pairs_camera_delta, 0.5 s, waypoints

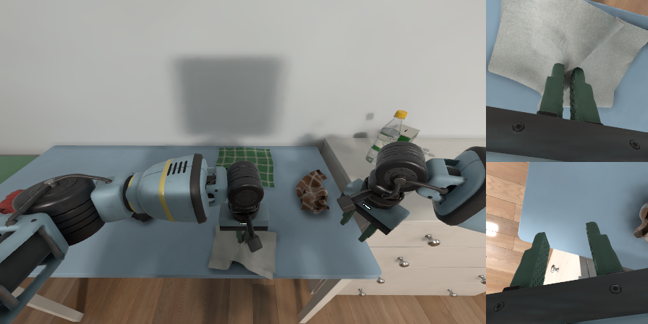R 281 167 463, 0 77 64, -51 -55 66, 41. L 2 204 494, 0 77 64, -100 0 0, 9. Base. Head 0 40. Camera 1338, 0 -77 -64

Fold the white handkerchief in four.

R: position x=+0 y=+0 z=+0 | L: position x=-10 y=-48 z=-27 rotation rx=-0.3 ry=+5.3 rz=+4.3 grip=-4 | base forward=+0 left=+0 turn_left=+0.0
